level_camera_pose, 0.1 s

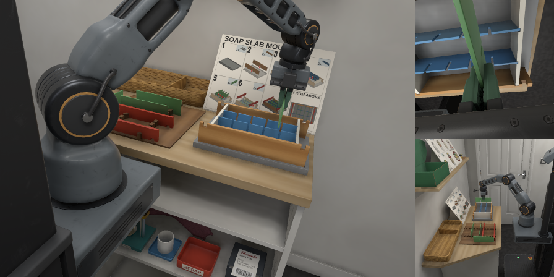R 243 261 776, 0 100 3, 97 0 -26, 3. Base. Camera 415, 5 46 89, 99 -11 0
R561565444500600503597500474003 B500500500

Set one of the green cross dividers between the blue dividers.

R564570443501600504595500469000
